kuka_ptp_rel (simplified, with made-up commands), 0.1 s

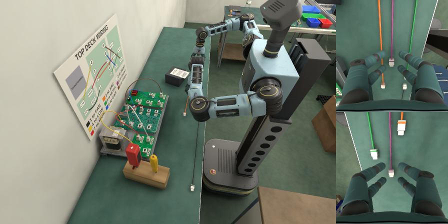R joints 26 96 -36 115 91 -78 23, 376 -424 52, 0 1 -100, 100 -1 0, 25, tips 19 -21 131, 19 21 131, -19 21 131, -19 -21 131. L joints 70 8 -78 99 71 -101 87, 376 -54 53, 0 0 -100, -100 0 0, 26, tips 19 21 131, 19 -21 131, -19 -21 131, -19 21 131. Torso joints 663. Base. Camera 371 840 822, 13 -67 -73, -98 -18 0

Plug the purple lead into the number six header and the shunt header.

R: PTP_REL {A1 0.01, A2 -0.05, A3 0.03, A4 0.32, A5 -0.09, A6 -0.05, A7 0.35}
L: PTP_REL {A1 -0.13, A2 0.36, A3 -0.02, A4 0.42, A5 -0.04, A6 0.02, A7 0.05}
